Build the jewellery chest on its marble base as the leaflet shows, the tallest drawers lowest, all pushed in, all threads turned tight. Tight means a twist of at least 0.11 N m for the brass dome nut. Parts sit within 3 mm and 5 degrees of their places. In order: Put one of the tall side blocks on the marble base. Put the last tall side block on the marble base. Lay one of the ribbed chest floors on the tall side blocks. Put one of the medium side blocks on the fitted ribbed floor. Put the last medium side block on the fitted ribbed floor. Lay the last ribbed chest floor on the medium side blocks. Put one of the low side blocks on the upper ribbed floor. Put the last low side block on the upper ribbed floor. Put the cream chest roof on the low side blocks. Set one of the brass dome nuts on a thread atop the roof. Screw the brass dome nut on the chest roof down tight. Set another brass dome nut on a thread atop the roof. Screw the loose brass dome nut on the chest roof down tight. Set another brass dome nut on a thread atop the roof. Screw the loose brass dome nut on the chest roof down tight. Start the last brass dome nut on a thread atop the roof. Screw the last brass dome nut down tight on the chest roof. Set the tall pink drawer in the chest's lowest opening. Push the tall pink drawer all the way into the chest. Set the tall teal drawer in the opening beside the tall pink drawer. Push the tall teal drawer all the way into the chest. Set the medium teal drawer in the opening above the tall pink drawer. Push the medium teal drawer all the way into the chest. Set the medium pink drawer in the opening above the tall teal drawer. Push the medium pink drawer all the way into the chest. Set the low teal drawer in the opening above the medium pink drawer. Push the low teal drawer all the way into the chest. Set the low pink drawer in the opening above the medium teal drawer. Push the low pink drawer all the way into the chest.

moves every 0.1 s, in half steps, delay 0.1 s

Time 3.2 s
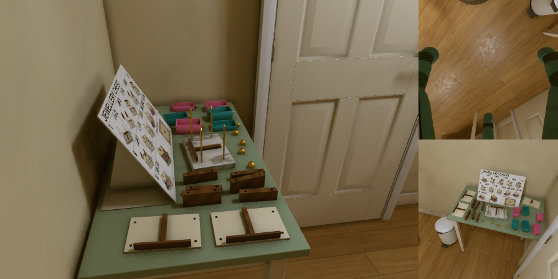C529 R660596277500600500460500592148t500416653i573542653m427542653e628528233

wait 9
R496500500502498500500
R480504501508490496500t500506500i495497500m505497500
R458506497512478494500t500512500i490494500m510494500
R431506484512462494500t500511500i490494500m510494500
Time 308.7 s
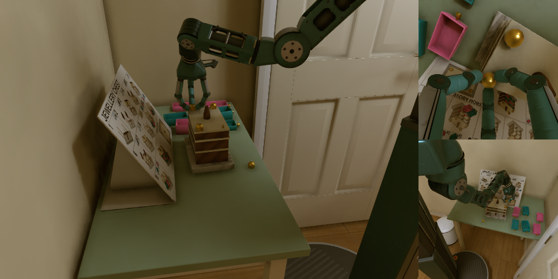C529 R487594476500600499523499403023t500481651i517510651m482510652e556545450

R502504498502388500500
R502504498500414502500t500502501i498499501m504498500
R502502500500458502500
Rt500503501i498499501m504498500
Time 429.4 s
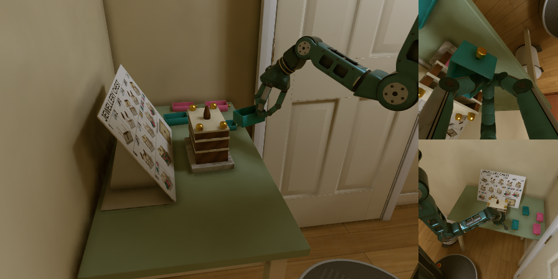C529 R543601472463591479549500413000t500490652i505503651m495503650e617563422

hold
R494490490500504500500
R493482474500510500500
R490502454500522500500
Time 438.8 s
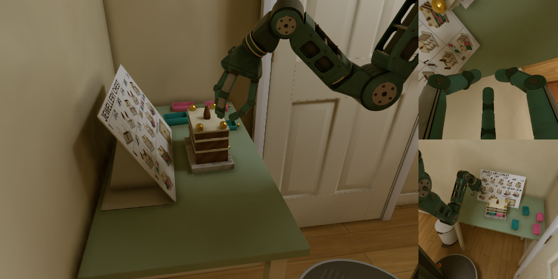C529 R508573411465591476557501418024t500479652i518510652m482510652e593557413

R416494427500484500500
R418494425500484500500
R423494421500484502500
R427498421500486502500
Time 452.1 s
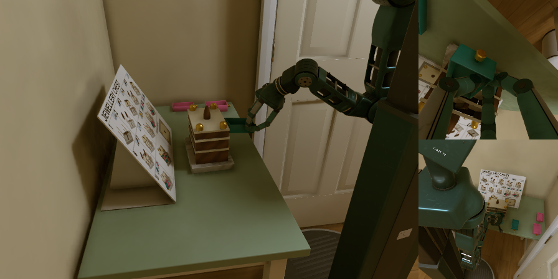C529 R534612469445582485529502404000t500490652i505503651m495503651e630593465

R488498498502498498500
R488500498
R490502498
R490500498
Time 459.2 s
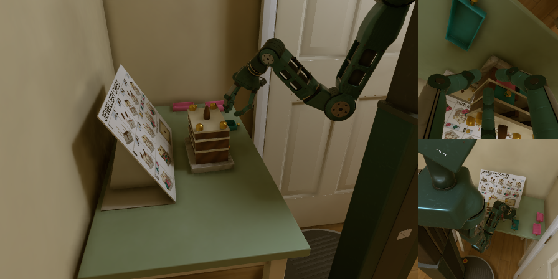C529 R520605493457590493518501402026t500479652i519511653m481511652e601591468

R489508602
R489508602i499500500m501500500
R489510602502504498500
R490510604
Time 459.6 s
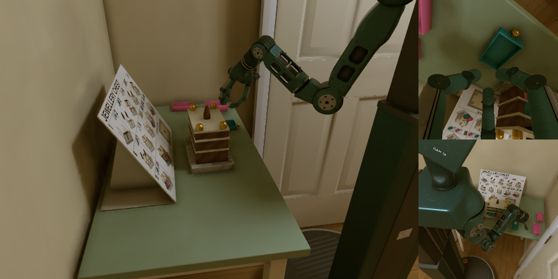C529 R517607515457590493516500401025t500479652i518511653m482511652e596589475

R493510602
R493510600500502500500
R495518592500504500500
R495526580
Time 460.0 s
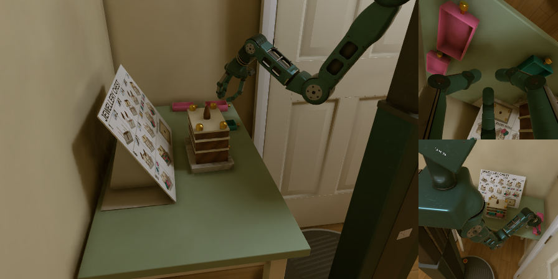C529 R515609537458591494514500401025t500479652i518510653m482510652e591585486

R498532552
R499530526
R500520508
R500508502
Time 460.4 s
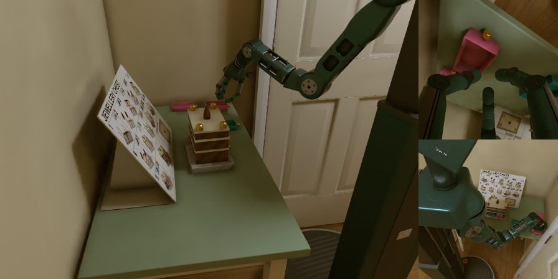C529 R515616547458591494514500401025t500479652i518510653m482510652e590583491

hold
hold
R500522498
R500542498
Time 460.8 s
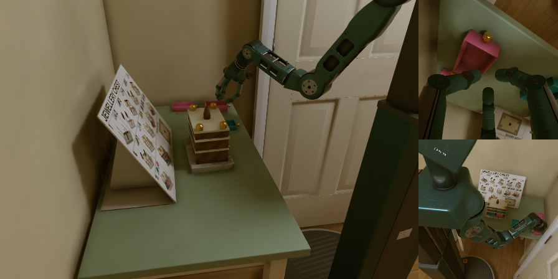C529 R515617547458591495513500401025t500479652i518510653m482510652e590583491

R500548498
R500538500
R500524500
hold
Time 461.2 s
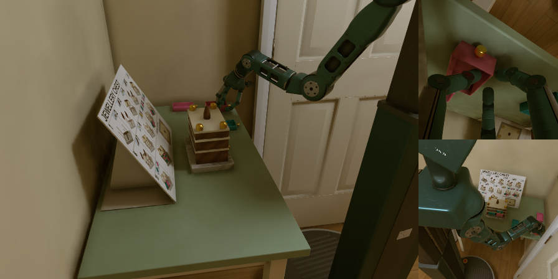C529 R515626546458591494513500401025t500479652i518510653m482510652e591584490

hold
Rt500502500i497499500m502499500
Rt500505500i496497500m504498500
Ri495497500
Rt500505500i495497500m504498500
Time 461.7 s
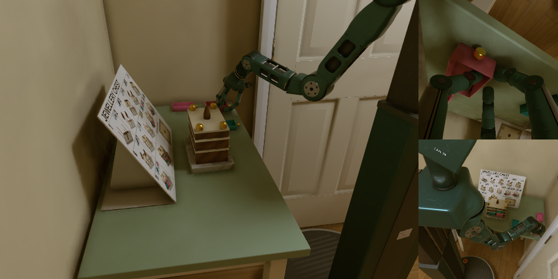C529 R515626546458591494513500401019t500483652i515509653m484509652e591584490

Rt500505500i495497500m504498500
Rt500505500i495497500m504498500
Rt500505500i495497500m504498500
Rt500501500i495497499m504498500
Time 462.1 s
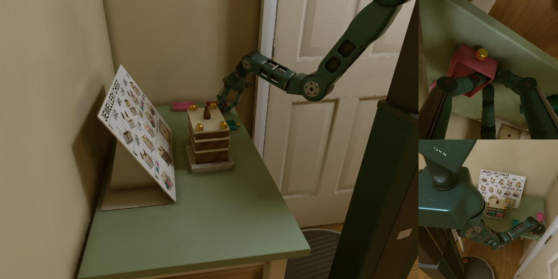C529 R515626546458591494513500401008t500488653i510506653m488507652e591584490

Rt500499500i494497499m504498500
Rm505497500
Ri499499499m505497500
Rt500508497i492495495m507496496
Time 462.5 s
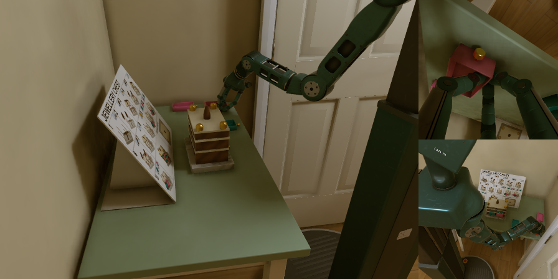C529 R515626546458591494513500401004t500486653i507504653m492505653e591584490

Rt500520489i476486482m522487483
Rt500530479i464479466m533481466
R500498500t500533476i462478460m536479461
R500484500
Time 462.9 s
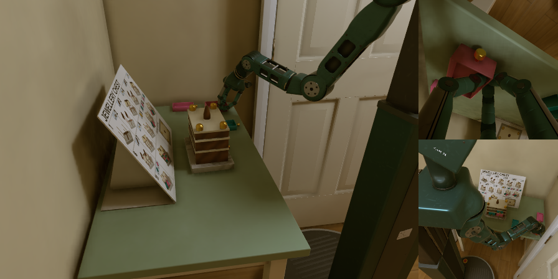C529 R515626546458591494513500401000t500490652i505503652m495503651e591584490

R500468500t500531477m535480463
R500466500
R500472500
R500484500
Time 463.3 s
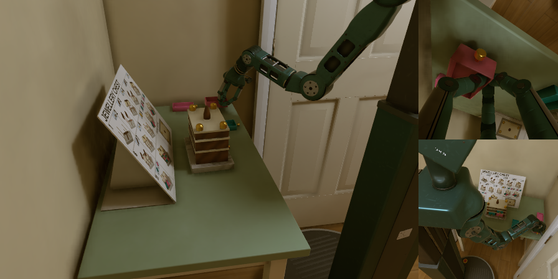C529 R515621546458591495513500401000t500490652i505503652m495503651e591583490

hold
hold
R502476494
R505452482
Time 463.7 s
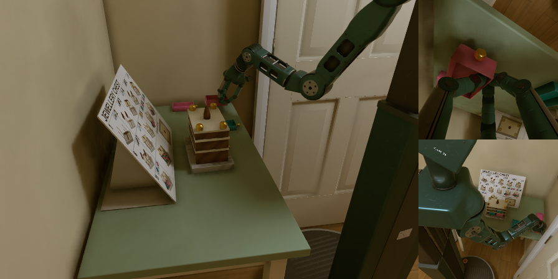C529 R515619546458591494513500401000t500490652i505503652m495503651e590583490

R509444460500502502500
R516452441
R519462425498502502500
R519472417498500504500
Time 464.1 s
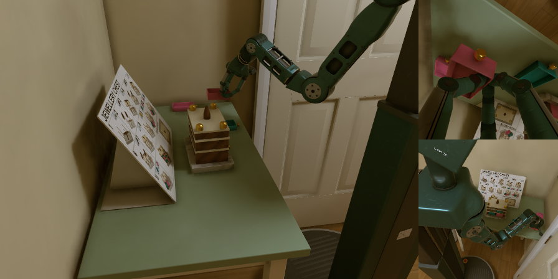C529 R518608537457590495512500401000t500490652i505503652m495503651e591585487

R521484407498500504500
R524490397498502504500
R524492393498502504500
R526494391498502504500
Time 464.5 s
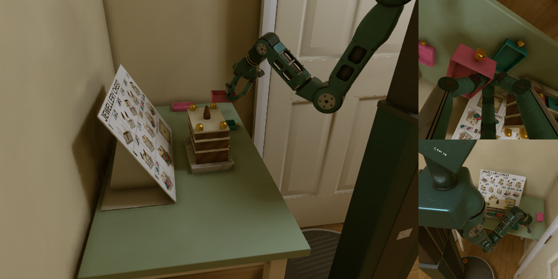C529 R522604516454589495511500401000t500490652i505503652m495503651e598589477

R528496391498502504500
R528496393498502504500
R528496393498502504500
R530496393496502504500
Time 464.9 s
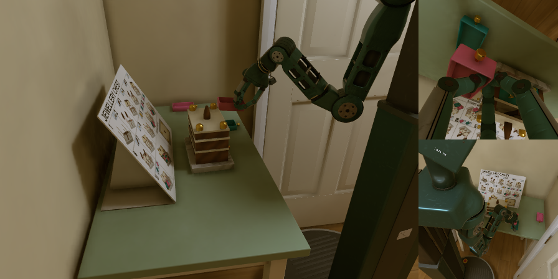C529 R528603493451587496509500400000t500490652i505503652m495503651e608592468

R530498393496502504500
R532500393498502504500
R532504393498500504500
R530510395498500504500
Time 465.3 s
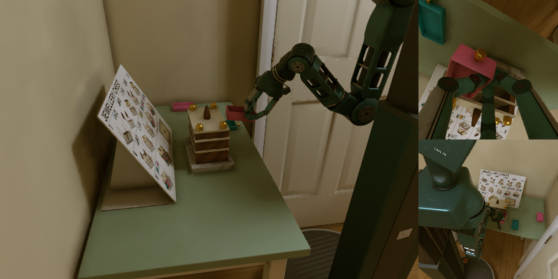C529 R535603470448585496507499400000t500490652i505503652m495503651e617593464

R519522403
R507532416498500502500
R494536444
R485532471
